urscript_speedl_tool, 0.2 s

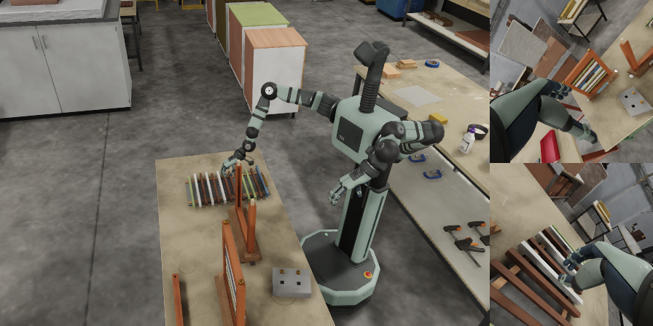R -68 1303 1600, -9 100 -3, -97 -9 -23, 16, tips 13 25 104, 20 53 105, 5 54 105, -9 34 56. L 342 846 934, 1 100 0, 98 -1 22, 81, tips 13 10 103, 18 -89 104, 3 -89 105, -11 -90 102. Base. Camera 1422, 1 61 79, 100 -2 0

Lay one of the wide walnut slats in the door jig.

speedl(in_tool([-0.093, -0.011, 0.167, 0.00, -0.01, 0.03]), a=5) # right
rq_move(205) # right
set_thumb([0.000, 0.000, 0.000]) # right
set_index([0.000, 0.000, 0.000]) # right
set_middle([0.000, 0.000, 0.000]) # right
set_ring([0.000, 0.000, 0.000]) # right
speedl(in_tool([0.002, 0.000, -0.001, 0.00, 0.00, 0.00]), a=5) # left
rq_move(0) # left
set_thumb([0.000, 0.000, 0.000]) # left
set_index([0.000, 0.000, 0.000]) # left
set_middle([0.000, 0.000, 0.000]) # left
set_ring([0.000, 0.000, 0.000]) # left
set_base([0.000, 0.000, 0.00])
